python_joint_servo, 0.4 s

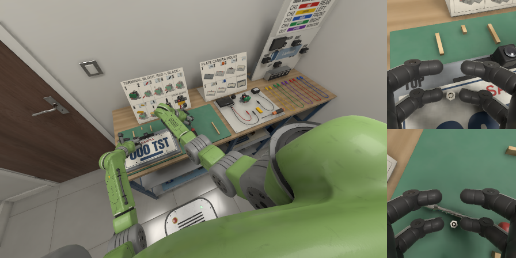R joints -15 28 21 41 -10 -107 -147, 647 -229 65, 19 -66 -72, -96 -29 1, 18, tips 19 -17 130, 18 17 131, -18 17 130, -18 -17 131. L joints 3 -14 27 91 34 -65 87, 604 163 72, 74 -20 -64, -26 -97 1, 18, tips 18 17 131, 18 -17 131, -18 -17 131, -18 17 130. Torso joints 794. Base. Camera 100 -27 769, 52 -22 -82, -39 -92 0
right.servo_j([-0.256, 0.484, 0.364, 0.714, -0.166, -1.872, -2.566])
right.gripper.move(0.018)
right.move_thumb(0.019, -0.017, 0.130)
right.move_index(0.018, 0.017, 0.131)
right.move_middle(-0.018, 0.017, 0.130)
right.move_ring(-0.018, -0.017, 0.131)
left.servo_j([0.047, -0.246, 0.465, 1.580, 0.598, -1.134, 1.517])
left.gripper.move(0.018)
left.move_thumb(0.018, 0.017, 0.131)
left.move_index(0.018, -0.017, 0.131)
left.move_middle(-0.018, -0.017, 0.131)
left.move_ring(-0.018, 0.017, 0.130)
torso.move(0.794)
base.move(0.000, 0.000, 0.000)

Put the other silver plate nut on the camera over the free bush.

right.servo_j([-0.254, 0.511, 0.303, 0.666, -0.218, -1.783, -2.548])
right.move_thumb(0.019, -0.018, 0.130)
right.move_middle(-0.018, 0.017, 0.131)
